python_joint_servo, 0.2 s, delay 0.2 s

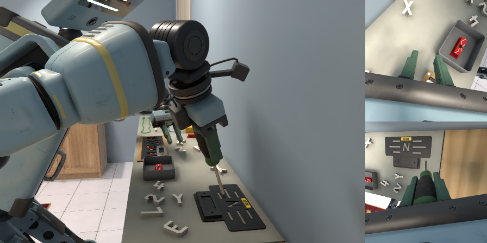R joints -27 82 76 123 -78 84 -161, 403 -426 208, 34 27 -90, 18 -96 -22, 29. L joints 68 47 -46 127 -106 66 -13, 440 93 80, 19 -68 -71, -96 -26 0, 32. Torso joints 378. Base. Camera 235 -927 381, 22 95 -22, 97 -23 -1
right.servo_j([-0.464, 1.433, 1.320, 2.145, -1.361, 1.458, -2.809])
right.gripper.move(0.029)
left.servo_j([1.189, 0.819, -0.797, 2.211, -1.846, 1.151, -0.234])
left.gripper.move(0.032)
torso.move(0.378)
base.move(0.000, 0.000, 0.000)

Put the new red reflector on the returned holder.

right.gripper.move(0.000)
left.servo_j([1.099, 0.992, -0.673, 2.147, -1.924, 1.036, -0.073])
